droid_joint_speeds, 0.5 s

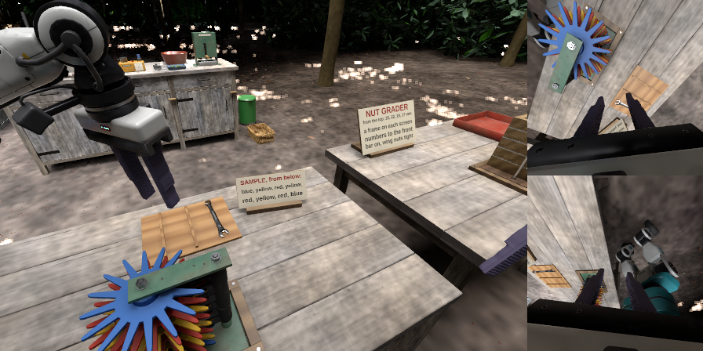R joints 115 52 -103 93 -45 91 100, 414 -191 263, -25 43 -87, -86 -51 0, 50. L joints 103 70 -77 113 -80 104 -140, 413 332 260, 15 -2 -99, 9 100 -1, 50. Torso joints 324. Base. Camera 153 31 533, 78 29 -55, 35 -94 0

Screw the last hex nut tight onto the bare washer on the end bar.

[0.00, 0.00, 0.00, 0.00, 0.00, 0.00, 0.00, 0.61, -0.08, 0.23, 0.04, -0.26, -0.23, -0.12, -0.32, 0.61, 0.000, 0.000, 0.000, 0.000]
